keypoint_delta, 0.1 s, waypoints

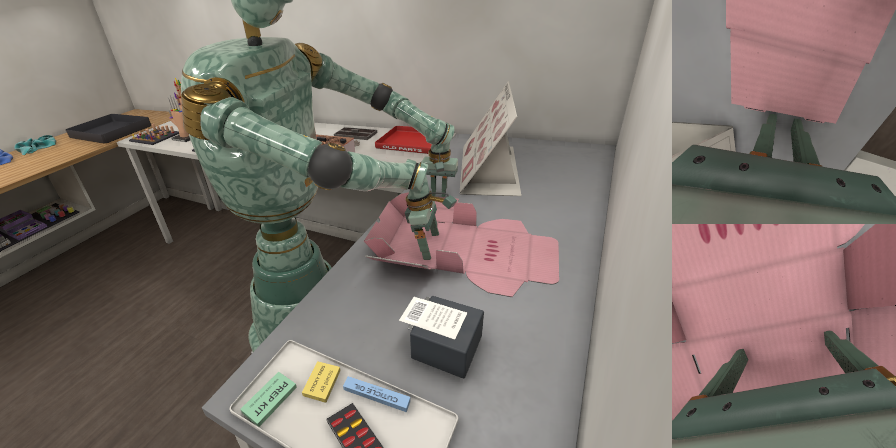R 184 654 908, 20 98 -8, -38 0 -93, 107. L 271 659 1203, -1 100 0, -90 -1 43, 22. Base. Camera 671, -7 52 85, 99 13 0

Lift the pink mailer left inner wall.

R501507499498503503495498494 L501501496496499504503499498 B500500500
